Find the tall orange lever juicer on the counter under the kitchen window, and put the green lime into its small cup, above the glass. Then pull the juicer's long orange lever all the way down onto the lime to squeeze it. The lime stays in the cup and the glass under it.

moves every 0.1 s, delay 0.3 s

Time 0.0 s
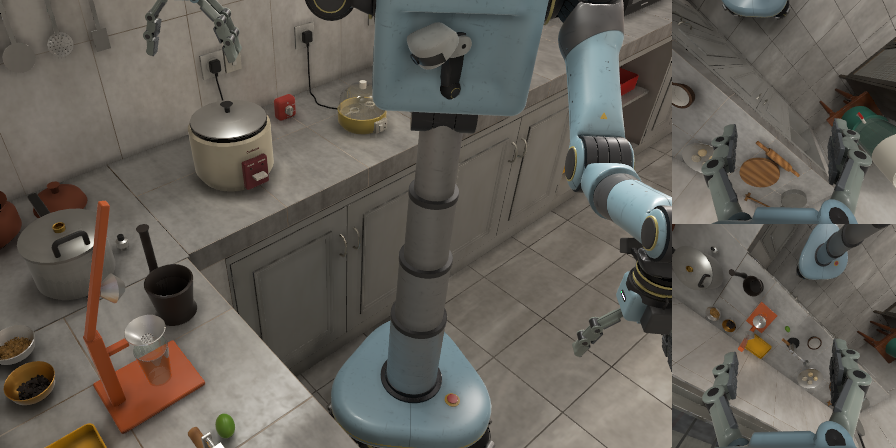C540 R443600469500600501599500490104e439533548 L600675386500600500600500490104e608645461

hold
R497508499499500499500
R493521496497500498500
R488535494495499496500
R486544493495497496466 L499499501
R488549492494496496500
R492551491494495496500
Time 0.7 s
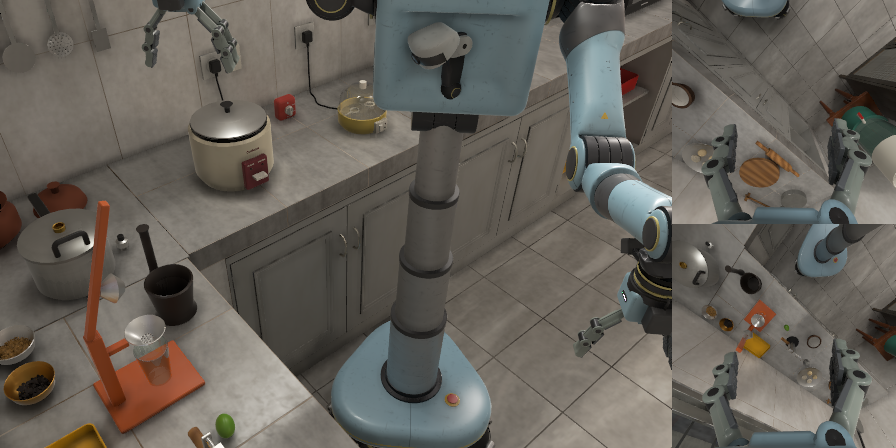C540 R441606467502600498599498490104e435537548 L600676385500600500600500490104e608645461

R494552490494494497500
R495552490494494498500
R497551489493494498500
R499549488493494499500e487579500
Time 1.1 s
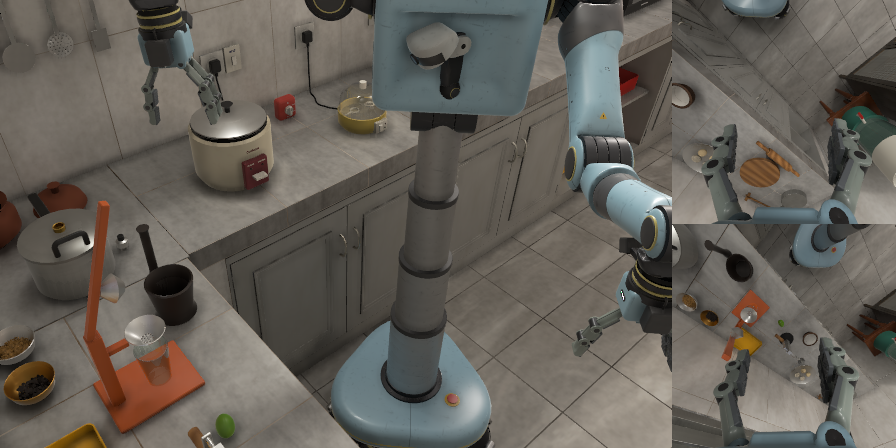C540 R436627464510599490599490497076e418560548 L600675386500600500600500490104e608645461

R500548487493495500500
R500549485493496501500e501562497
R501550483492497501500
R501550481492498501500
